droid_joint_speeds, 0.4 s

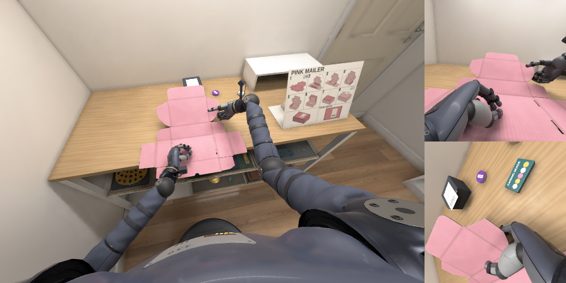R joints 37 5 1 65 45 -74 74, 686 -108 888, 15 97 -21, 54 -26 -80, 46, tips 15 17 124, 23 78 125, 6 78 125, -10 40 66, -21 39 59. L joints 1 23 -42 106 -40 -31 109, 503 37 817, 50 -62 -61, -87 -34 -37, 3, tips 18 -39 124, 24 -57 125, 7 -56 124, -10 -40 66, -22 -39 60. Torso joints 712. Base. Head -10 55. Camera 120 -12 1413, 57 -10 -81, -18 -98 0

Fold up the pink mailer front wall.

[-0.57, 0.33, -0.29, 0.97, 0.33, 0.50, 0.04, 0.56, 0.000, 0.000, 0.000, 0.001, -0.002, 0.000, 0.000, -0.004, 0.001, 0.000, 0.000, 0.000, 0.000, 0.000, 0.000, -0.01, -0.02, 0.02, -0.01, -0.04, 0.00, 0.01, 0.93, -0.003, 0.003, 0.000, 0.000, 0.000, 0.000, -0.002, 0.001, 0.003, 0.000, 0.000, 0.000, 0.000, 0.000, 0.000, 0.000, 0.000, 0.000, 0.000, 0.00, 0.00]
